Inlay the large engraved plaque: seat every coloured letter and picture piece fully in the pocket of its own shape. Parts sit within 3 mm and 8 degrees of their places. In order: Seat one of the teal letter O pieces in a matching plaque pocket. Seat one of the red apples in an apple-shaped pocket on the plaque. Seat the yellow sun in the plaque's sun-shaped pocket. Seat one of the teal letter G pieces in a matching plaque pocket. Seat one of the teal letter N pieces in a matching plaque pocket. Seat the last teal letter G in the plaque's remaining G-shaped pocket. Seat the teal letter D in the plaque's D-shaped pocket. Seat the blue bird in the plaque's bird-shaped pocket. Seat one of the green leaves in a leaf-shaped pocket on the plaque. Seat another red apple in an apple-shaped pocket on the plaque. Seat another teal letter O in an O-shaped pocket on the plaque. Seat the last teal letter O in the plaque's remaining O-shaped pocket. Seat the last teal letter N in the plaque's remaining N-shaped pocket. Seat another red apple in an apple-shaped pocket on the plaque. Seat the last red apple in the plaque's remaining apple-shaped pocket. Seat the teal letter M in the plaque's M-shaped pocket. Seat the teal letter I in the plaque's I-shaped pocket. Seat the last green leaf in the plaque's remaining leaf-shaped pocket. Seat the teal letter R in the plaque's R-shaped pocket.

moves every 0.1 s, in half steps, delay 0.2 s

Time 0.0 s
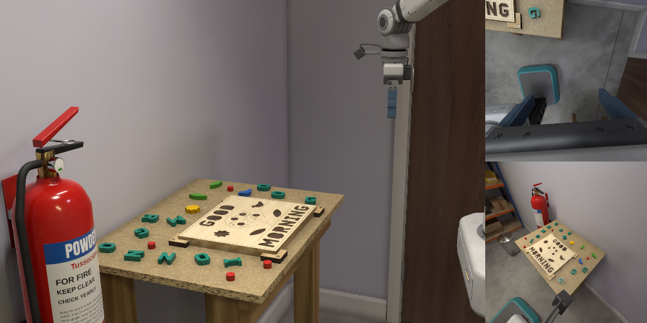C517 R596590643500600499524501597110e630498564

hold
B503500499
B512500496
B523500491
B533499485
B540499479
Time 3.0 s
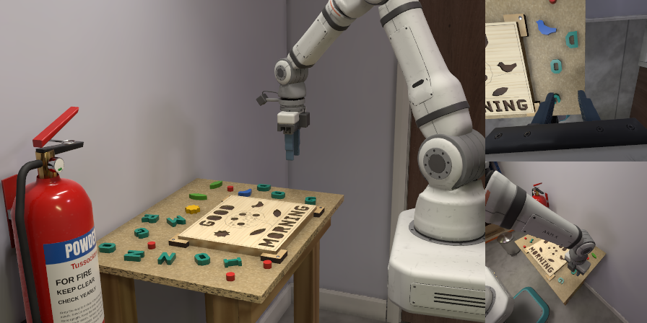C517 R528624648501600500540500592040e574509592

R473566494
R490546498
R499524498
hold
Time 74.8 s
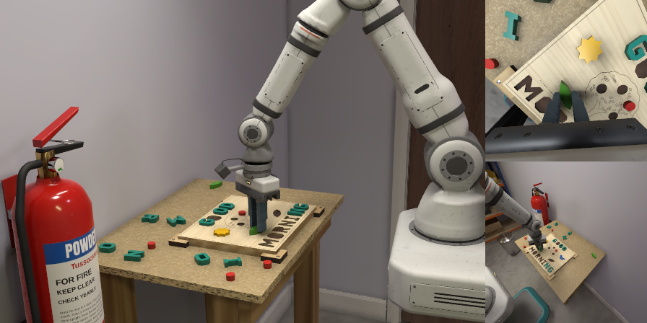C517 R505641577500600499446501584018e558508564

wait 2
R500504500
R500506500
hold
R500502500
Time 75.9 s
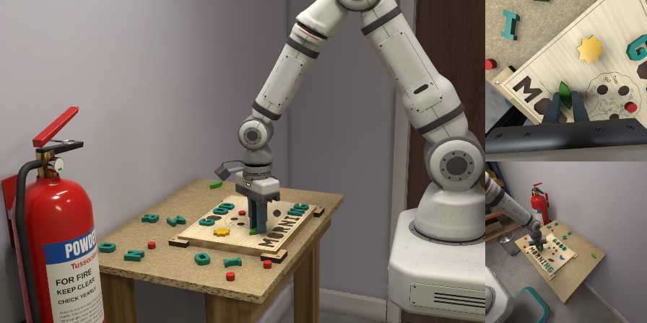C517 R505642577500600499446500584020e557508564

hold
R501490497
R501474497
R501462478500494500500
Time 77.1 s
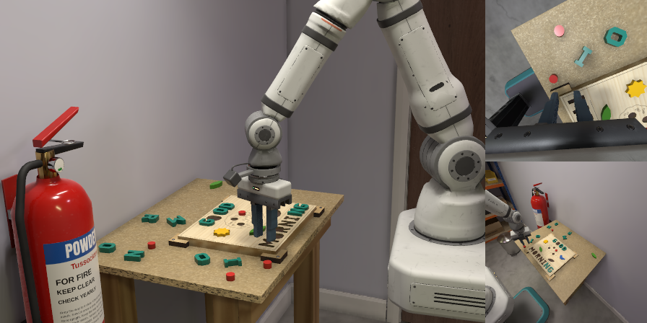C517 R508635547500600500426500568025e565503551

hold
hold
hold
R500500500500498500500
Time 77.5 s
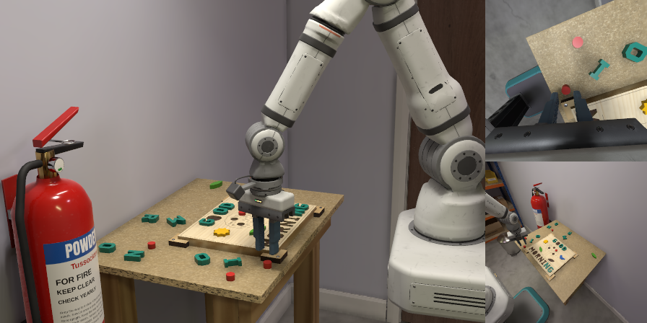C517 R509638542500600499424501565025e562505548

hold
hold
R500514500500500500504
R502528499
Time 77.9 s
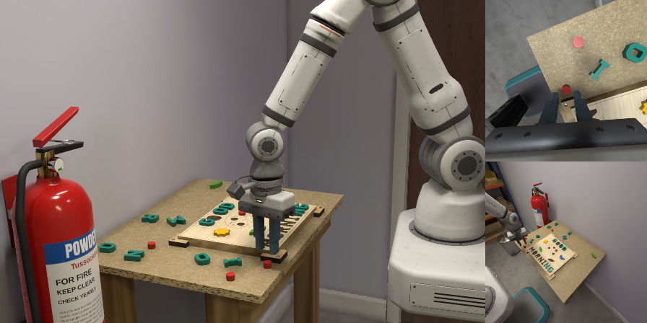C517 R509638542500600499423501564025e562505548

R502536499
R500532500
R500520500
hold
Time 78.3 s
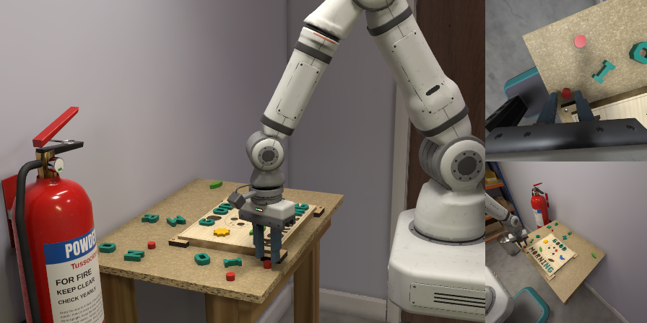C517 R509645542500600500423501564029e557508547

hold
hold
R500500500500500500471
hold
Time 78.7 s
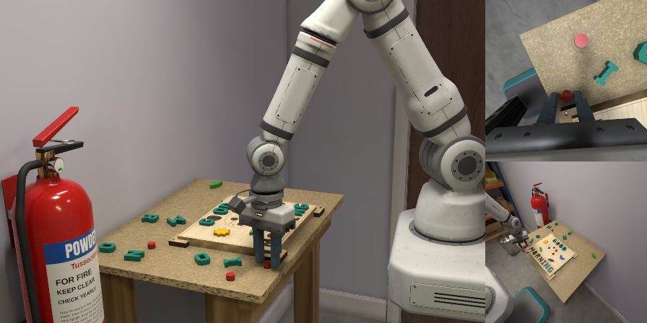C517 R509646542500600500423501564029e556508547

hold
hold
hold
hold
R500498500
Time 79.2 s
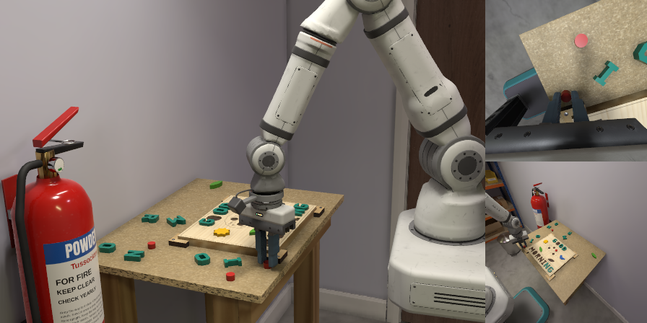C517 R509646542500600500423501564016e556508547

R500484500
R500468504
R495450524
R488444547
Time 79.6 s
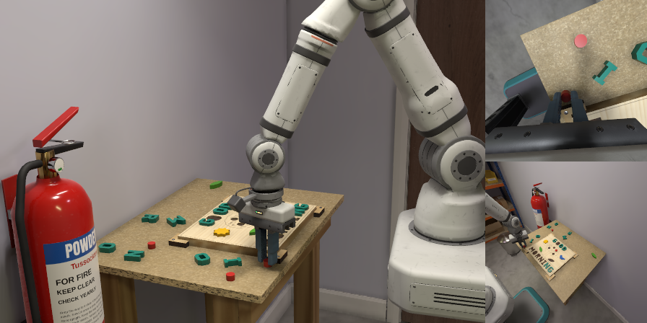C517 R509643542500600500423501564016e559507547

R478458575
R472480593
R472494601
R472498601
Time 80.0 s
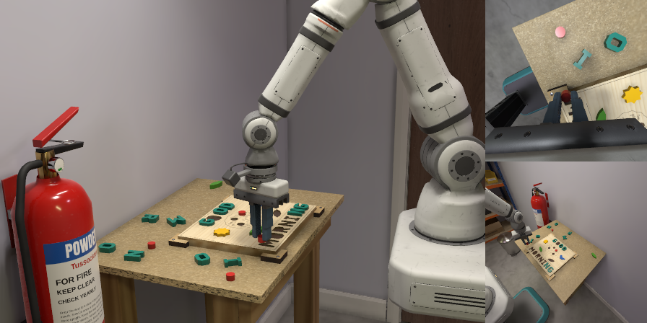C517 R506634553500600499423501564016e564504552

R472500601
R472502601
R472508597
R476514586
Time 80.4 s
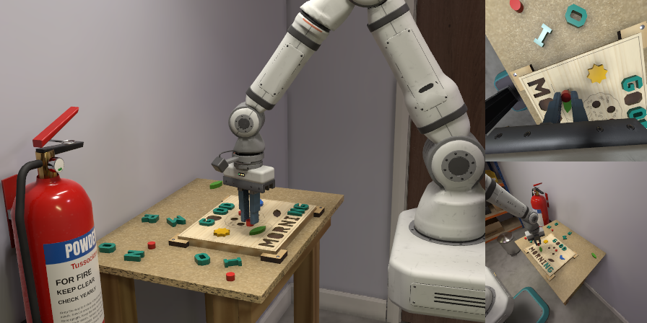C517 R500634574500600499423501564016e561506561

R484522559
R493526529
R499518507
hold
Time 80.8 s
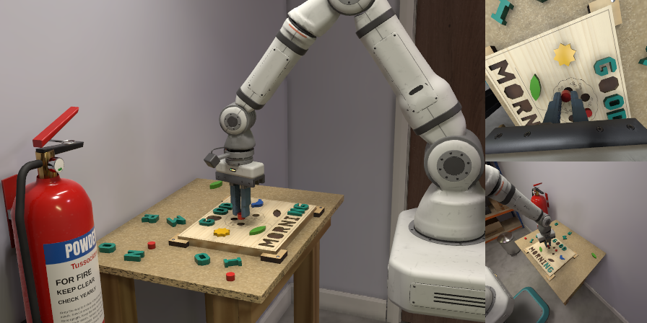C517 R496637589500600499423501564016e555510569

hold
R500500500
hold
R500502500
R500502500
R500506500
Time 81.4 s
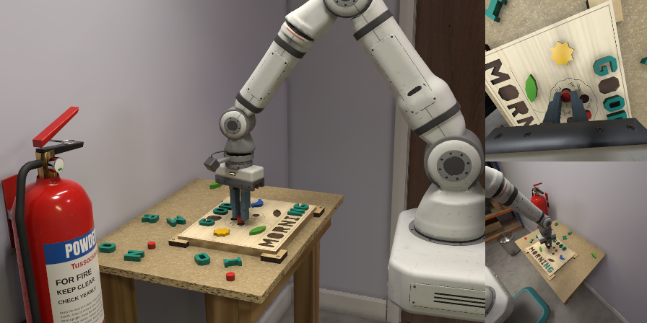C517 R496639590500600499423501564016e554511570

R500508500
R500510500
R500506500
hold
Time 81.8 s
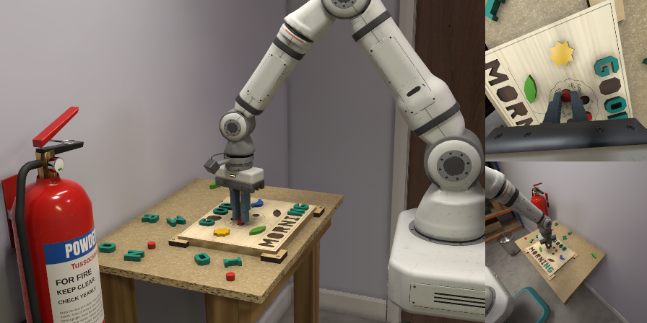C517 R496640590500600499423501564016e553512570

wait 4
R498502501
hold
hold
R500502500
hold
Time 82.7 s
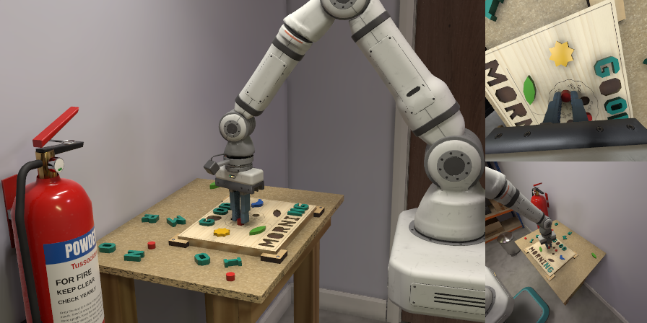C517 R495641590500600499423501564016e552512570

hold
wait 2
R500502500
R500506500
R500506500
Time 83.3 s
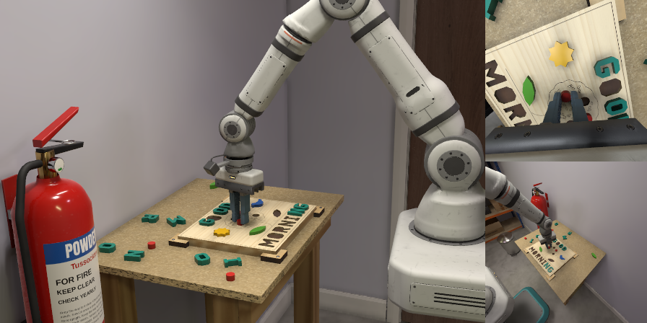C517 R495641590500600499423501564016e552512570

hold
hold
R500502500500500500526
hold
hold
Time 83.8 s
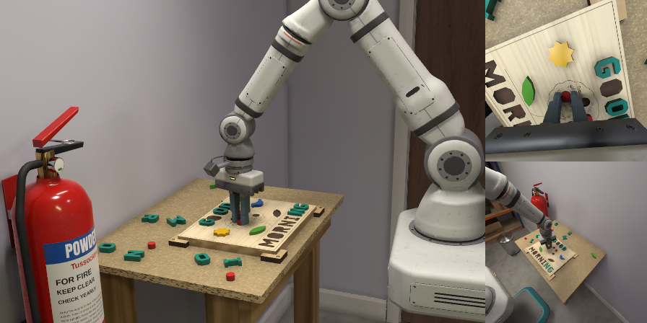C517 R495642590500600499423501564016e552513571

hold
hold
hold
R500492500
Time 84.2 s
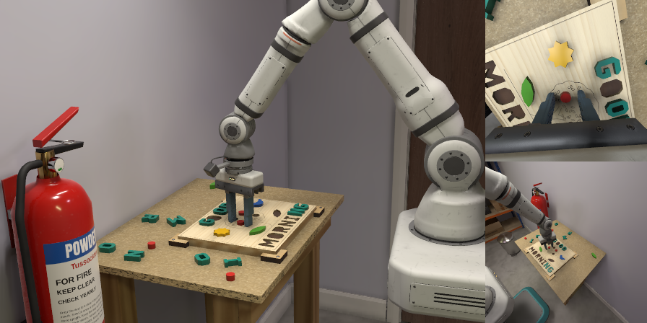C517 R495642590500600499423501564042e551513571

R500476500
R490462482500506500500
R475458452500518500500
R461470425500526500500
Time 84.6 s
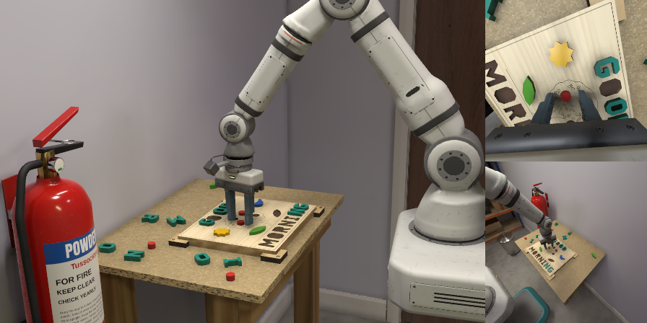C517 R495639589500600499424501564042e554511569

R452486410500530500500
R450496404500532500500
R449500402500534500500
R450504404500534500500
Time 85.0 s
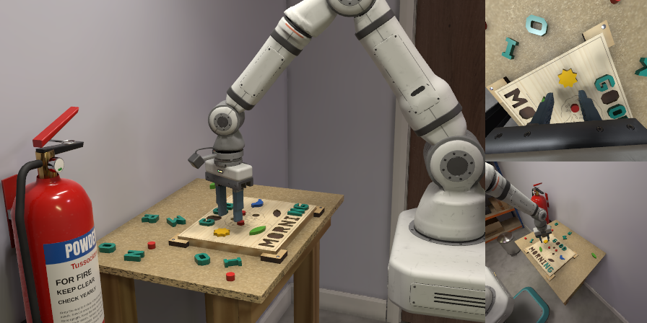C517 R487634574500600500437500578042e551511561

R452510410498532501500
R463518429498524501500
R477526456498516501500
R489524481
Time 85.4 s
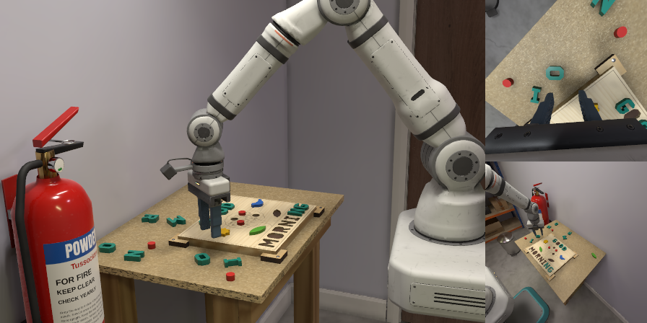C517 R477635555500600500457500590042e545516553

hold
hold
R502498499
hold
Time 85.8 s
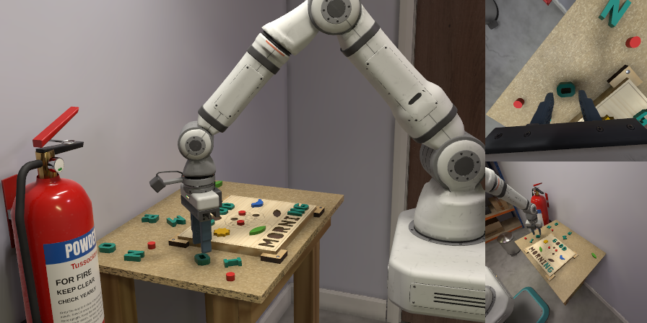C517 R474639551500600500461501592042e542518552

R500506500500500500505
R500518500
R500528500500502500500
R500532500
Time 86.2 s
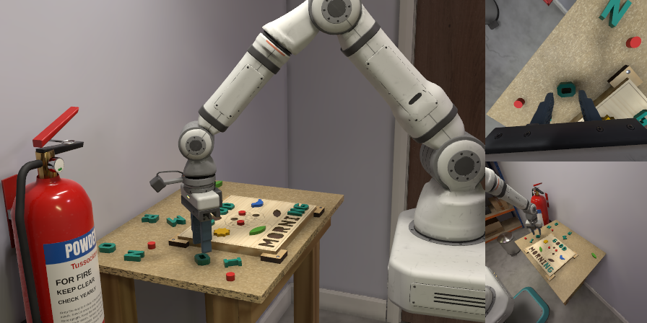C517 R474639551500600499461501592043e542518552

R500524500
R500512500
hold
hold
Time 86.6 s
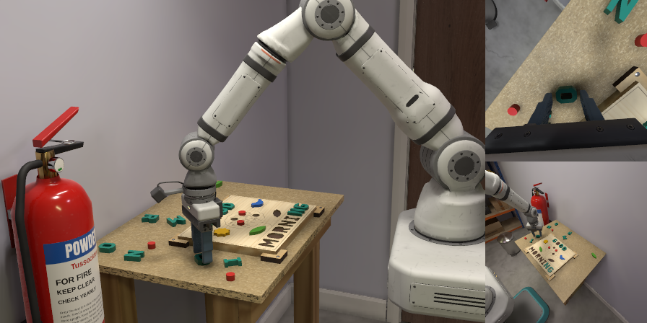C517 R474645551500600499462501592047e539520551

hold
R500500500500500500460
R500500500500500500460
R500500500500500500460
R500498500500500500463
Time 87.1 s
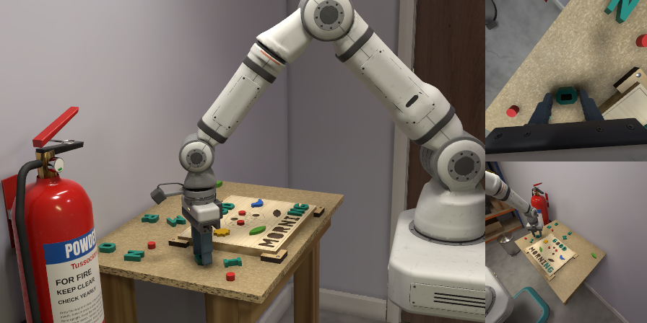C517 R474645551500600499462501592042e539521551

hold
hold
R500492500
R500478500
R502460514500494500500
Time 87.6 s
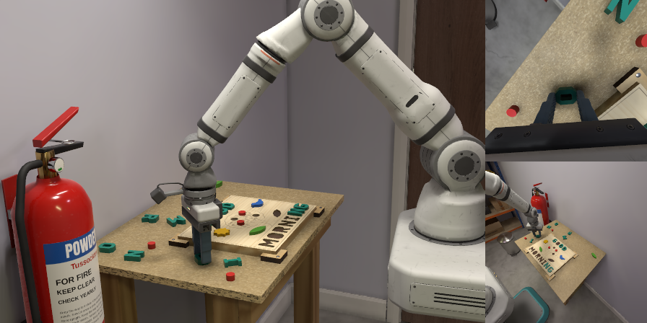C517 R474645551500600499462501592035e539520551

R504446535500484500500
R506450559500476500500
R508468575500470500500
R508488584500466500500
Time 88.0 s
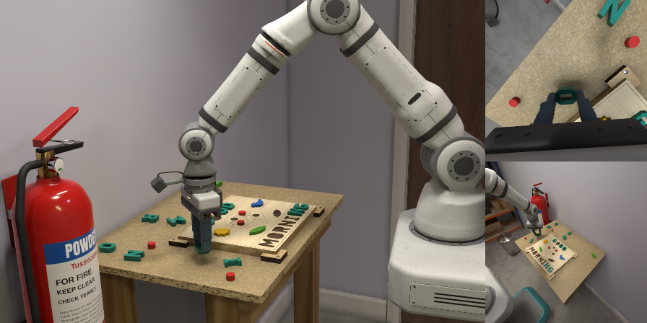C517 R475638554500600499457501590035e543517553

R509496586502464499500
R509500586502464499500
R508500584502464499500
R508500584500464500500
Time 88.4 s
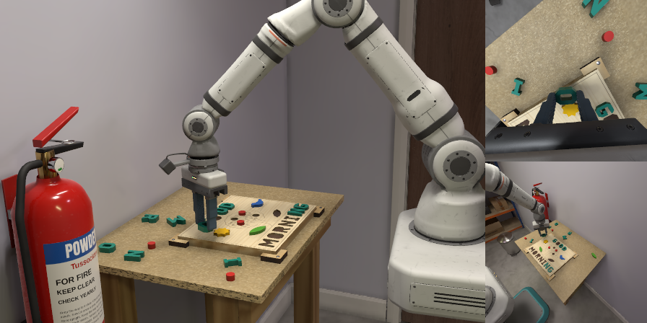C517 R476634570500600499437501578035e546515561

R508500584500464500500
R508502584501466502500
R508508579503468501500
R506518560502474499500
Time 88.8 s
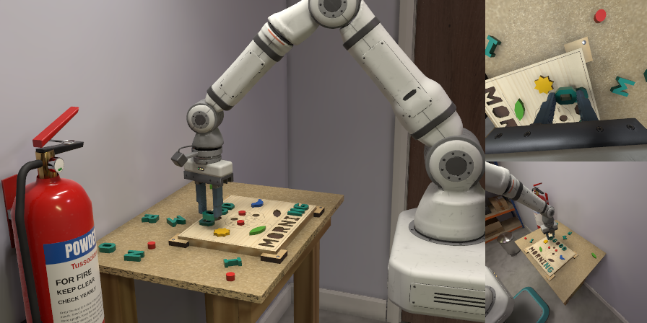C517 R478634587500600499419501559035e546516569

R502526536502484499500
R500522515
R502512504500498500500
hold
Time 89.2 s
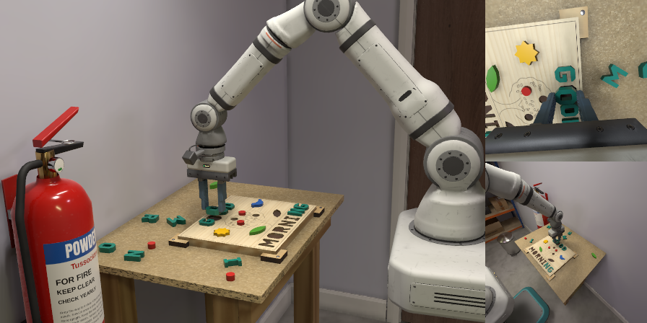C517 R479638601500600500410500543035e544519576

hold
hold
R500500500
R500502500
R501506502
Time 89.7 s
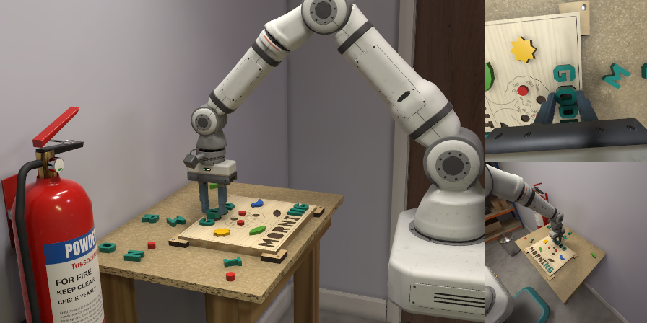C517 R479639601500600499409501542035e544520576

R500510500
R500512500
R500512500
R502508499
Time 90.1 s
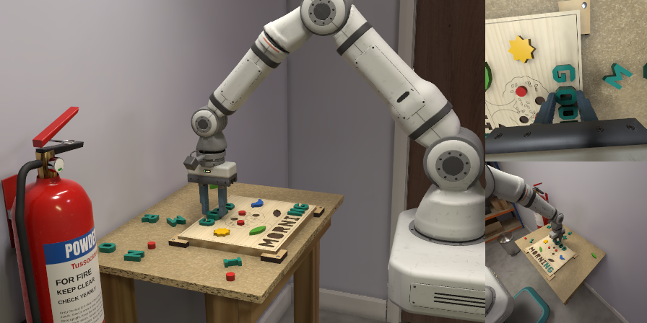C517 R479640601500600499409501542035e543520576

R502504499
hold
R500502500
R500502500500500500510
R500502500500500500506
hold
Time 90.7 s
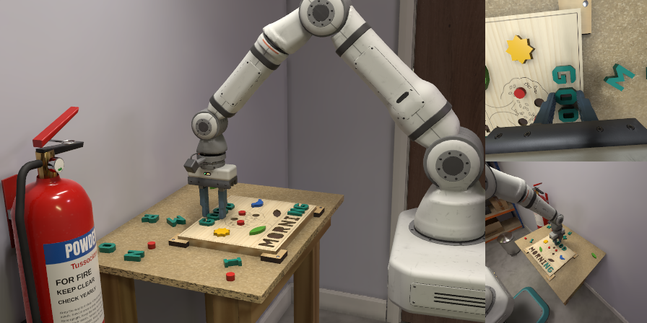C517 R479642601500600499409500542035e543521576

hold
hold
R500490500
R500474500
R481462491500512500500
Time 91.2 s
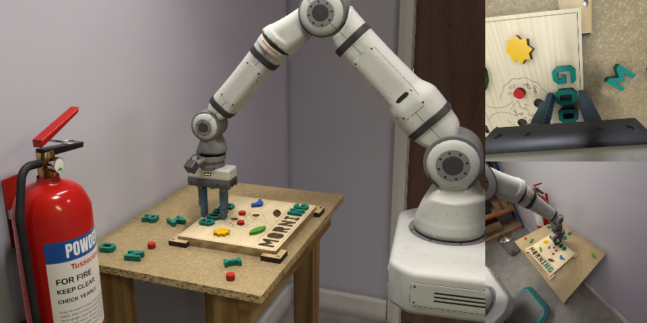C517 R479642601500600499409501542041e543521576

R452458475500532500500
R424470461500550500500
R410484452500562500500
R403496448500566500500
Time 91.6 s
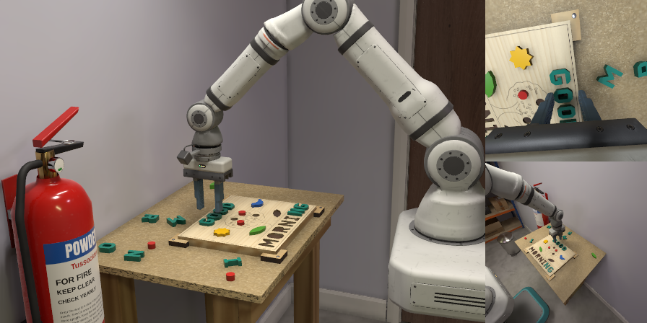C517 R473634598500600499417501555041e541521573

R399500448500568500500
R399502448501568502500
R401502447501570502500
R401500447499570503500
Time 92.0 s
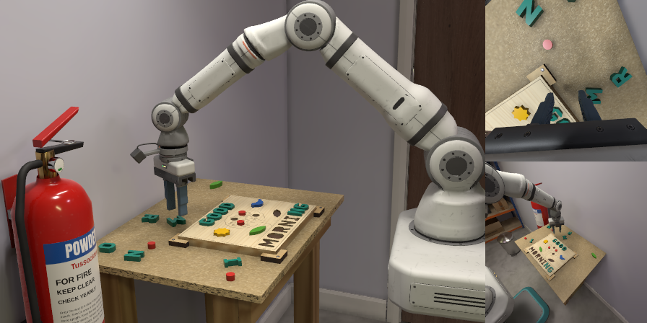C517 R455633588501600500446501584041e533529570

R399500448498568501500
R404506450498564501500
R412514453501560502500
R433520466501548502500
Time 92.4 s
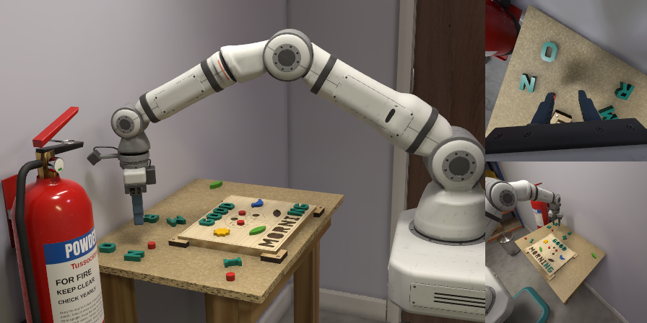C517 R432633576501600499498501600041e517549564

R461526480501528502500
R483522492499512503500
hold
hold
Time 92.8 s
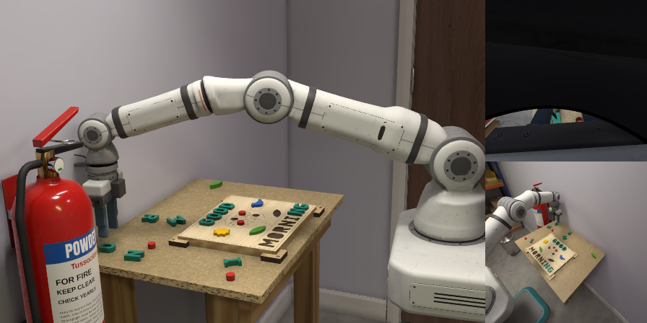C517 R420638570501600500526500597041e511564561

R500498500500500500500
hold
R500500500500502500505
R500496500501510502500
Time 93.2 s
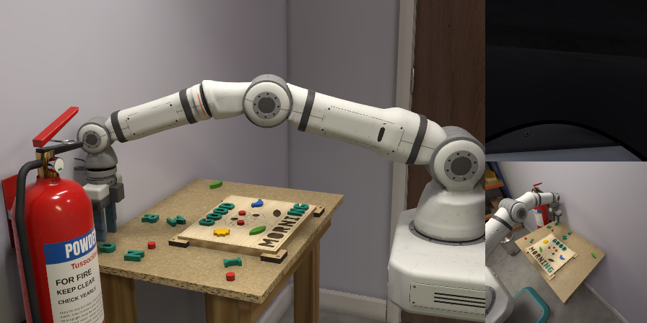C517 R420638570500600500527500596041e511564561

R500494500502522504500
R500492500504540509500
R500494500505554511500
R500496500507564512500
